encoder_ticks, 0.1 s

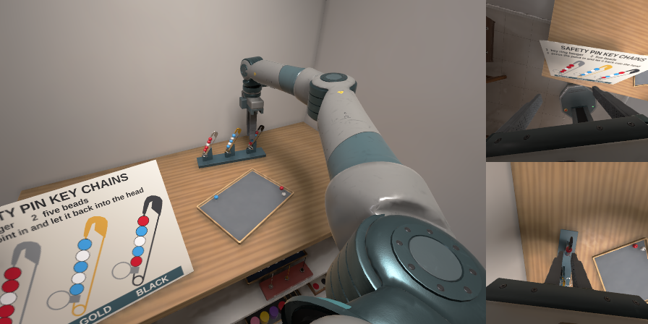R joints 96 60 -100 50 -84 88 -70, 639 -691 927, 0 0 -100, -85 52 0, 20. L joints 120 28 -90 104 -61 97 -103, 514 94 1172, 0 0 -100, 0 -100 0, 128. Torso joints 663. Base. Head -48 37. Camera 114 -66 1402, 54 -59 -60, -74 -67 0
3140,2733,907,2613,1089,3050,1256,20,3418,2371,1019,3232,1359,3149,880,128,663,0,0,2048,1506,2467

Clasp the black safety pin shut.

3141,2736,907,2615,1089,3050,1254,20,3418,2371,1019,3232,1359,3149,881,128,663,0,0,2048,1507,2467
